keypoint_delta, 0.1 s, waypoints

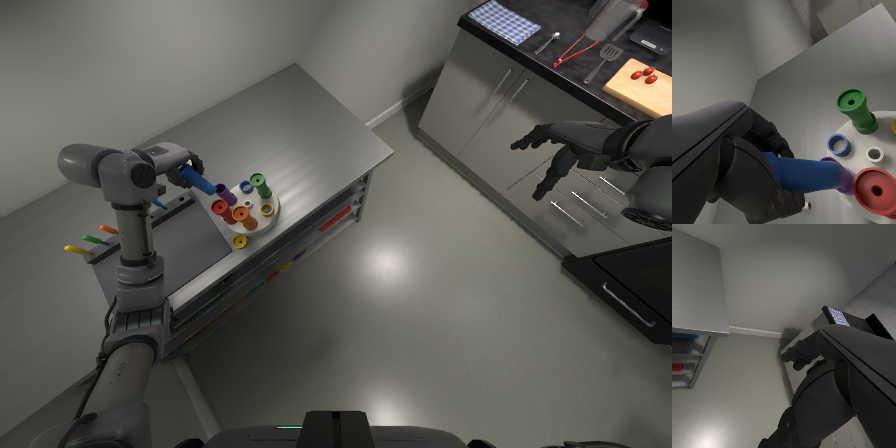R 387 388 269, 0 100 0, 0 0 100, 96, tips 15 -12 123, 26 105 124, 5 106 125, -16 106 122, -40 102 103. L -391 539 346, -9 99 6, -37 2 -93, 28, tips 15 -23 124, 22 -67 125, 5 -66 126, -12 -42 56, -28 -40 51. Base. Head 0 69. Camera 1614, 0 93 36, 100 0 0

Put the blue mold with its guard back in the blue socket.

R500499500499501499499501499 L540502513470492524459494496t502480495i499510497m500510496r500500500l500500500 B500501500 E501500
